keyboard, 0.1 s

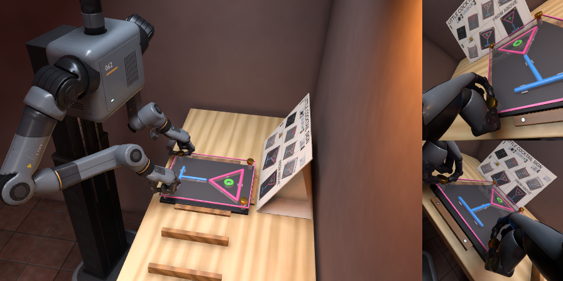R -152 968 1008, -1 100 2, 99 0 14, 9, tips 17 29 106, 26 65 109, 6 44 72, -13 40 64. L -111 969 1226, -1 100 0, -98 0 -18, 10, tips 18 -28 107, 26 -65 108, 6 -44 74, -13 -40 66. Base. Camera 1006, 1 59 81, 100 -1 0

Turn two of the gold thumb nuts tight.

R> r1 e12 x9 index 0 -1 0 ring 0 0 -1 L> d1 e12 x10 middle 0 0 -1 ring 0 0 -1
